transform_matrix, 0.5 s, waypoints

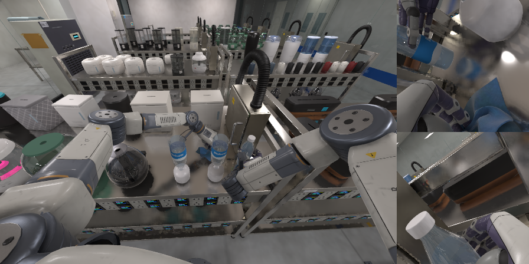R 575 -76 105, 91 28 -31, 29 -96 0, 49, tips 15 14 125, 21 78 125, 4 78 126, -13 75 121, -27 74 109. L 621 106 19, 30 -7 -95, 22 98 0, 0, tips 13 -38 124, 21 -52 126, 2 -53 126, -13 -49 123, -28 -49 109. Head 17 42. Camera 128 25 586, 71 22 -67, 30 -96 0
right matrix: 0.299 0.291 0.909 0.575 0.092 -0.957 0.276 -0.076 0.950 0.002 -0.313 0.105; gripper: 0.049; thumb: 0.015 0.014 0.125; index: 0.021 0.078 0.125; middle: 0.004 0.078 0.126; ring: -0.013 0.075 0.121; little: -0.027 0.074 0.109
left matrix: -0.930 0.216 0.299 0.621 0.206 0.976 -0.066 0.106 -0.306 0.000 -0.952 0.019; gripper: 0.000; thumb: 0.013 -0.038 0.124; index: 0.021 -0.052 0.126; middle: 0.002 -0.053 0.126; ring: -0.013 -0.049 0.123; little: -0.028 -0.049 0.109
head: 0.301 0.740

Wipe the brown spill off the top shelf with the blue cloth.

right matrix: 0.299 0.291 0.909 0.576 0.091 -0.957 0.277 -0.076 0.950 0.000 -0.313 0.105; gripper: 0.034; thumb: 0.016 0.031 0.123; index: 0.021 0.070 0.125; middle: 0.004 0.072 0.124; ring: -0.013 0.073 0.121; little: -0.027 0.073 0.109
left matrix: -0.929 0.216 0.300 0.621 0.206 0.976 -0.066 0.144 -0.308 0.000 -0.951 0.017; thumb: 0.020 -0.073 0.107; index: 0.019 -0.033 0.117; middle: 0.004 -0.042 0.120; ring: -0.012 -0.048 0.122
